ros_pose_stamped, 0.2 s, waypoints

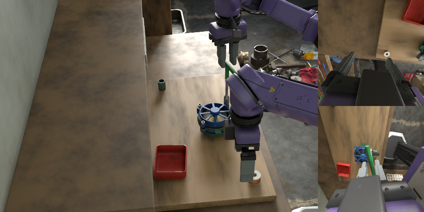R 411 -112 237, 0 0 -100, -95 -32 0, 24. L 410 261 206, 0 0 -100, 0 -100 0, 94. Base. Camera 538 1027 982, 6 -78 -62, -100 -1 -7
right_pose: {position: {x: 0.4112, y: -0.1118, z: 0.2369}, orientation: {x: -0.814, y: 0.581, z: 0.002, w: 0.002}}
right_gripper: {position: 0.0242}
left_pose: {position: {x: 0.4101, y: 0.2607, z: 0.2056}, orientation: {x: -1.000, y: 0.002, z: 0.000, w: 0.002}}
left_gripper: {position: 0.0940}
base: {forward: 0.0000, left: 0.0000, turn_left: 0.000}

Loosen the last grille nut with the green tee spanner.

right_pose: {position: {x: 0.4108, y: -0.1117, z: 0.2448}, orientation: {x: -0.650, y: 0.760, z: 0.002, w: 0.002}}
left_pose: {position: {x: 0.4100, y: 0.2608, z: 0.2057}, orientation: {x: -1.000, y: 0.002, z: 0.000, w: 0.002}}
base: {forward: -0.0002, left: 0.0000, turn_left: 0.000}
